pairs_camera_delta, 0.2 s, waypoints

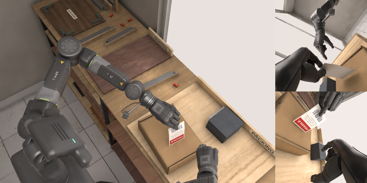R 273 263 1020, 44 27 86, -13 -93 36, 53, tips 15 1 125, 15 93 125, 6 43 74, -9 40 66, -22 39 60. L 153 142 1059, 64 52 56, -46 -33 83, 0, tips 16 -41 124, 17 -52 125, 7 -45 64, -10 -42 57, -22 -41 52. Base. Camera 1158, 0 -55 -83

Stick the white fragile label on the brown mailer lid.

R: position x=+2 y=+2 z=+0 rotation rx=+0.1 ry=-0.1 rz=+0.0 grip=+1 thumb thumb_x=+0 thumb_y=+0 thumb_z=+0 index index_x=+0 index_y=+0 index_z=+0 middle middle_x=+0 middle_y=+0 middle_z=-1 ring ring_x=+0 ring_y=+0 ring_z=+0 little little_x=+0 little_y=+0 little_z=+0 | L: position x=-5 y=+1 z=+24 rotation rx=-0.1 ry=-0.9 rz=-0.8 thumb thumb_x=+2 thumb_y=-4 thumb_z=-1 index index_x=+1 index_y=+4 index_z=-1 middle middle_x=+0 middle_y=+0 middle_z=-1 ring ring_x=+0 ring_y=+0 ring_z=-1 little little_x=+0 little_y=+0 little_z=+0 | base forward=+0 left=+0 turn_left=+0.0
